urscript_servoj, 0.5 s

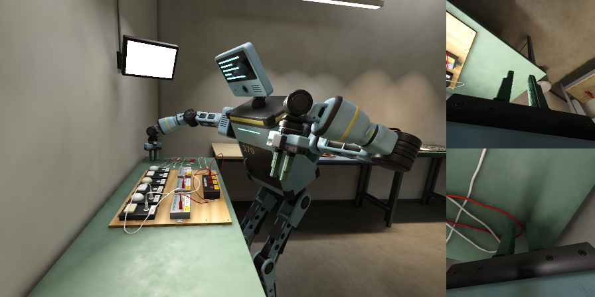R joints -51 117 27 40 137 -65 44, 448 -729 5, 1 0 -100, 99 17 1, 21. L joints 148 89 -95 127 -81 102 -139, 367 418 244, 20 1 -98, -3 100 0, 27. Torso joints 413. Base. Camera 826 845 443, -51 -83 -21, -86 52 5
servoj([-0.8950, 2.0486, 0.4798, 0.7023, 2.3866, -1.1292, 0.7608]) # right
rq_move(207) # right
servoj([2.5803, 1.5533, -1.6539, 2.2226, -1.4073, 1.7815, -2.4304]) # left
rq_move(193) # left
set_torso([0.413])
set_base([0.000, 0.000, 0.0000])

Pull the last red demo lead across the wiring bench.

servoj([-0.9254, 2.0552, 0.4932, 0.6817, 2.4027, -1.1269, 0.7485]) # right
servoj([2.5802, 1.5506, -1.6540, 2.2222, -1.4069, 1.7815, -2.4282]) # left
